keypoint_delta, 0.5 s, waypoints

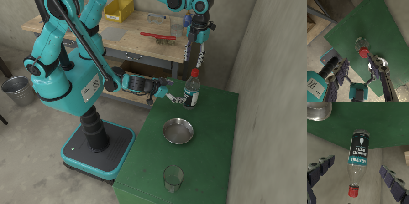R 123 702 725, 76 54 36, -40 -5 91, 116. L 183 552 781, 0 100 1, 70 1 -71, 56. Camera 847, 0 73 68, 100 0 0

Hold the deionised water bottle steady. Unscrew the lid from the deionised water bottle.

R510520498519466526495478514 L513508486486500487519501511
